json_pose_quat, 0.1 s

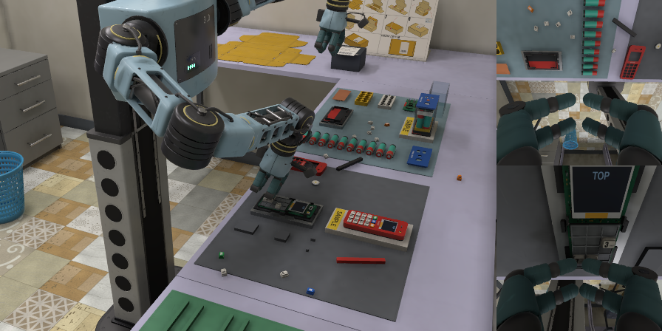R 330 -83 826, -29 0 -96, 0 -100 0, 5, tips 19 -10 110, 19 11 109, -19 8 109, -19 -9 109. L 350 338 1049, -12 0 -99, 0 -100 0, 7, tips 19 12 109, 19 -12 109, -19 -12 109, -19 12 109. Base. Camera 713 -1099 1492, -34 81 -48, 92 39 0
{"right": {"position": [0.330, -0.083, 0.826], "rotation": [0.001, -0.989, 0.000, 0.146], "gripper": 0.005, "thumb": [0.019, -0.010, 0.110], "index": [0.019, 0.011, 0.109], "middle": [-0.019, 0.008, 0.109], "ring": [-0.019, -0.009, 0.109]}, "left": {"position": [0.350, 0.338, 1.049], "rotation": [0.001, 0.998, 0.000, -0.059], "gripper": 0.007, "thumb": [0.019, 0.012, 0.109], "index": [0.019, -0.012, 0.109], "middle": [-0.019, -0.012, 0.109], "ring": [-0.019, 0.012, 0.109]}, "base": [0.000, 0.000, 0.000]}

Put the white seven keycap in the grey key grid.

{"right": {"position": [0.331, -0.086, 0.846], "rotation": [-0.001, -0.989, -0.009, 0.146], "gripper": 0.010, "thumb": [0.019, -0.013, 0.110], "index": [0.019, 0.014, 0.109], "middle": [-0.019, 0.010, 0.108], "ring": [-0.019, -0.011, 0.108]}, "left": {"position": [0.350, 0.338, 1.050]}}
